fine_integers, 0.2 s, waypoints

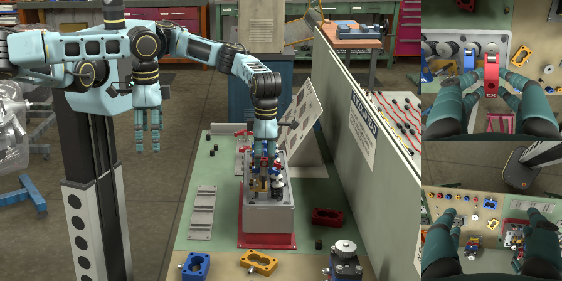R 330 -291 399, 0 0 -100, -44 90 0, 112, tips 19 -66 131, 19 66 131, -19 66 131, -19 -66 131. L 529 -33 251, -1 0 -100, 35 -94 0, 16, tips 19 16 130, 19 -17 131, -19 -17 131, -19 16 130. Base. Camera 896 -1171 831, -39 83 -40, 91 41 -2
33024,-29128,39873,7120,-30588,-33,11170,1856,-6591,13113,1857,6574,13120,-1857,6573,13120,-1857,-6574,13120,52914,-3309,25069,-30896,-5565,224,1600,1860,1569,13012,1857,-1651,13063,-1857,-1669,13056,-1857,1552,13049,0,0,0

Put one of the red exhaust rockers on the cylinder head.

33035,-29142,39864,7120,-30586,-40,11170,1856,-6583,13117,1857,6567,13123,-1857,6567,13123,-1857,-6567,13123,52929,-3298,21667,-30912,-5570,196,144,1860,269,12512,1857,695,11994,-1857,563,12011,-1857,-650,11931,5,-9,-1
